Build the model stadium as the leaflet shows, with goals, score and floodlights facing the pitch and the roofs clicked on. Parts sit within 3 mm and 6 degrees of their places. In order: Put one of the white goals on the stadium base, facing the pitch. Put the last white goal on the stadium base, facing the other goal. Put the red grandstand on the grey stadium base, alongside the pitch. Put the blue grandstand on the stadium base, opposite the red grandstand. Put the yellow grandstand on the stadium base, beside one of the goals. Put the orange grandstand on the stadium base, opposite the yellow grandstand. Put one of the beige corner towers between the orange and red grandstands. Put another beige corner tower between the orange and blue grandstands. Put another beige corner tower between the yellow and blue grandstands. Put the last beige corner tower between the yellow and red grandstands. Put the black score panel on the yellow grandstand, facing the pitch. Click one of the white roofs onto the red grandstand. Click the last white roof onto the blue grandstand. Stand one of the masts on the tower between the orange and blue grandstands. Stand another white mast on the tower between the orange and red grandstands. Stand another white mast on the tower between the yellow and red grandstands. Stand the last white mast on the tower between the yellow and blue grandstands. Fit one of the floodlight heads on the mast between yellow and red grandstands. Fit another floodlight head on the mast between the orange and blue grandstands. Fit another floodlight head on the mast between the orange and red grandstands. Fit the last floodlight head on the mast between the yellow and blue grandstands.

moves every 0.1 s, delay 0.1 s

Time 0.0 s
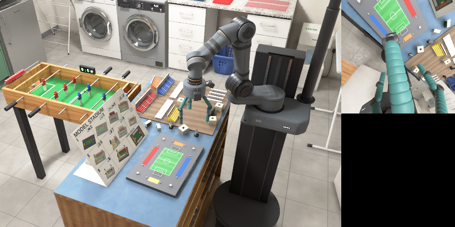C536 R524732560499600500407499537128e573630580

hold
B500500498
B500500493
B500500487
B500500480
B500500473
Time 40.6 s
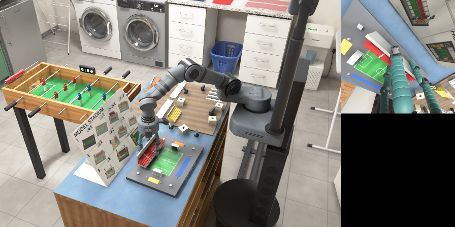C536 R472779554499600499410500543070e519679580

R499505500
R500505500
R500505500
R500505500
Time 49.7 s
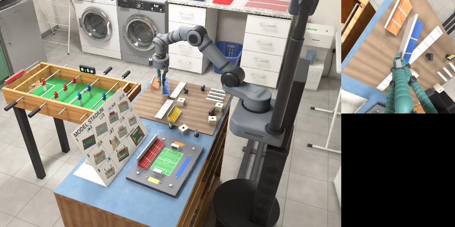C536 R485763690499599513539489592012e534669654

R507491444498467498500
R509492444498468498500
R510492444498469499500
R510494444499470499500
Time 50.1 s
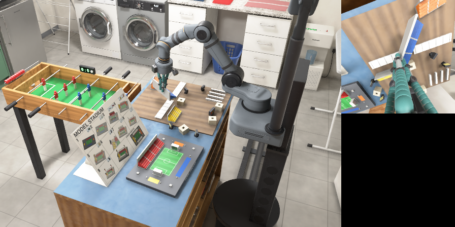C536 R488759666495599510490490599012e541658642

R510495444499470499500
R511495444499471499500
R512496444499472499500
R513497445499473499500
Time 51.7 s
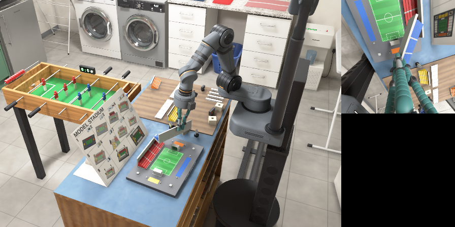C536 R511757570490599493401489489012e556648604

R517507447498478501500
R517510450498480501500
R515513455498481501500
R511518467499486500500
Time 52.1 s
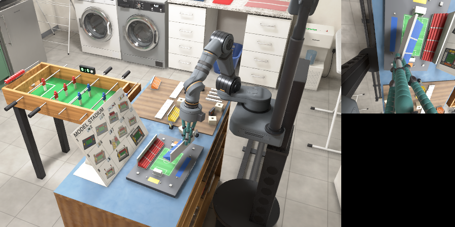C536 R518760547492599489410488458012e555651591

R506521479499491500500
R502518491
R501512498
R500505501
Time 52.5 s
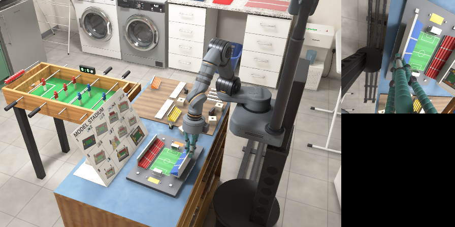C536 R521768537494599487418488444012e551655581

hold
hold
hold
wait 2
R500500500
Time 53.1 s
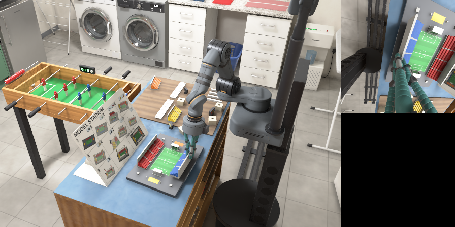C536 R522770537494599486418487445012e551655581

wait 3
R500500500
R500501499500500501500
R500503497
R500504497501500501500
R500504498
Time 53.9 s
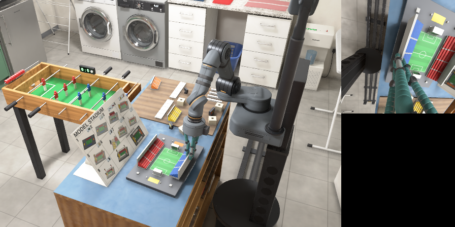C536 R522771536493599487418487445012e551655580

R500504499
R500505500
R500505501
R500505501
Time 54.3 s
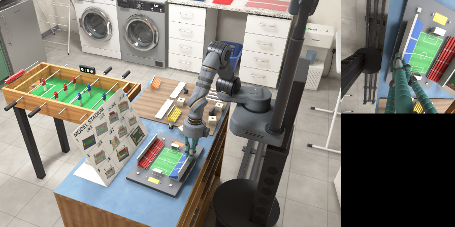C536 R522773536493599487418487445012e550656578

R499504500
R499502500
hold
hold
R499501500500500500514
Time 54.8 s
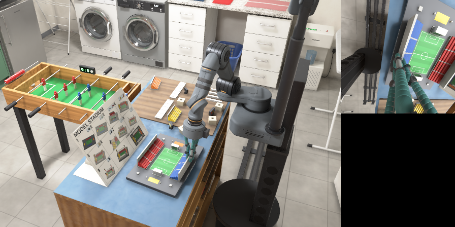C536 R522774536493599487418487445012e549657578

R499501500500500500510
R499501500
hold
hold
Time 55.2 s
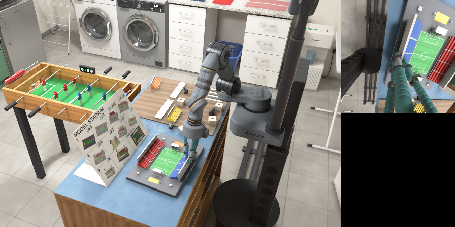C536 R521774536493599487418487445021e549657578

hold
R501495500
R502488501
R502478504
R503471508500502500504
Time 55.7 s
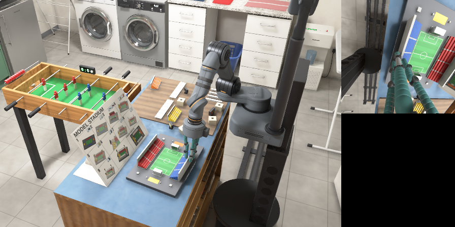C536 R522772536493599487418487445022e551656579

R505471516500507499500
R507477526501513498509
R508486538501520498500
R509494546501526497510
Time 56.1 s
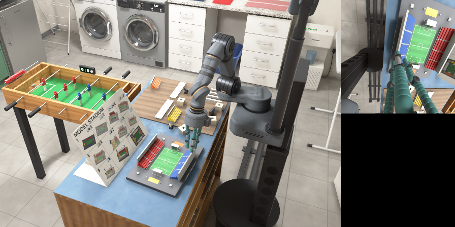C536 R524760543492599488412487453029e557650589

R509498551501529497500
R507500552501530497511
R505501552501530496500
R502502553501530496511
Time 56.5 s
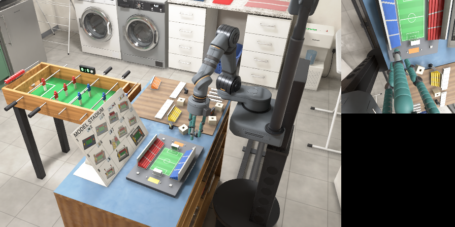C536 R527758564491599491401491492043e563647604

R499503553501530497500
R496504552501530497511e505501526
R493504551501531497500
R489504551501530497511
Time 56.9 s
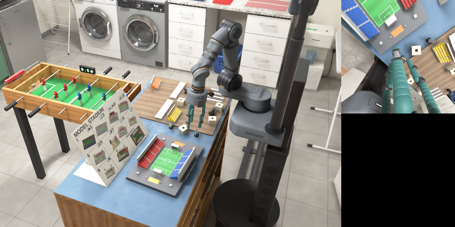C536 R527760587493600495407496537057e567646616

R485505549501530497500
R482506548501530498511
R480506548501530498500
R478506547501529498510
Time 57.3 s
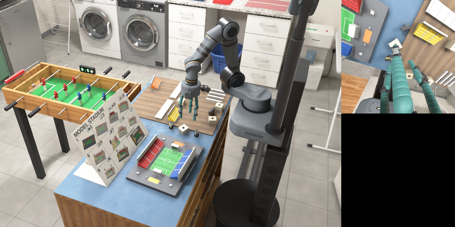C536 R522762608496600497433500574071e565647623

R476508545502528498500
R475510543502527499506
R478511536502523499500
R483512527501517500500
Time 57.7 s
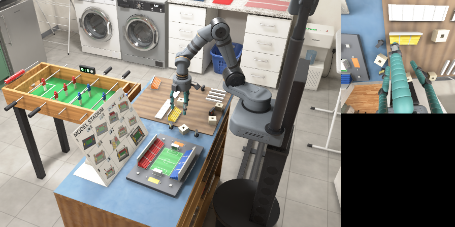C536 R512765628500600499470501595084e555650630

R490511515501509501500
R495508506501503501500
hold
R499501500
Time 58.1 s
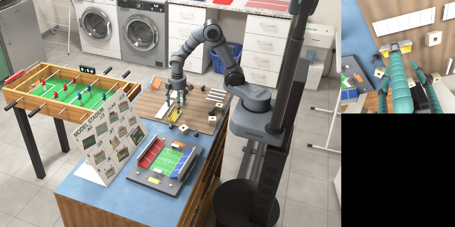C536 R508770636500600499486501599085e549654633

hold
hold
hold
R500503499
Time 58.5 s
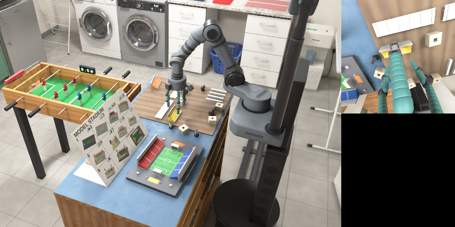C536 R507770636500600500486500599085e549654633

R499506499
R499511499
R499516500
R500519500
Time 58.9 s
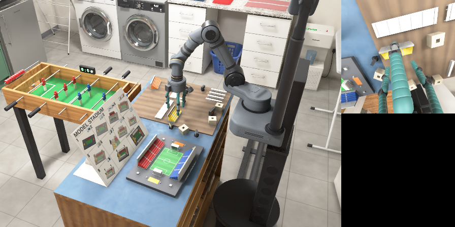C536 R507774636500600500486500599085e547655633

R500520500
R500520500
R500518500
R500512500
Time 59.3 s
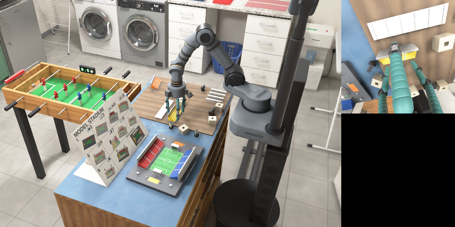C536 R507782636500600500486500599085e541659634

R500507500
R500503500
hold
hold
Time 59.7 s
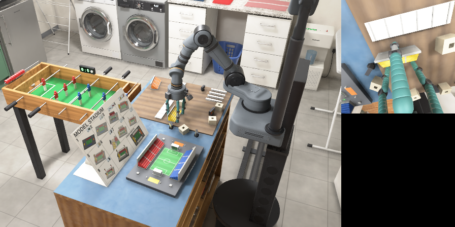C536 R507785636500600500486500599085e538661634

R500500500500501500479
hold
hold
hold
hold
